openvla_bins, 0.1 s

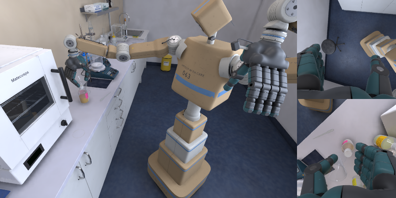R -487 -136 1091, -3 81 59, -69 41 -60, 56, tips 0 -43 180, 43 39 183, 14 39 183, -14 39 183, -43 39 183. L 333 -15 537, -22 89 40, -6 -42 91, 156, tips 0 97 180, 43 -93 183, 14 -93 183, -14 -93 183, -43 -93 183. Camera 726, 4 -81 -58

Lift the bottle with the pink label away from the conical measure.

128 128 128 128 128 128 91 128 128 128 128 128 128 128 128 128 128 128 128 128 128 128 127 128 130 133 126 127 255 128 128 128 128 128 128 128 128 128 128 128 128 128 128 128
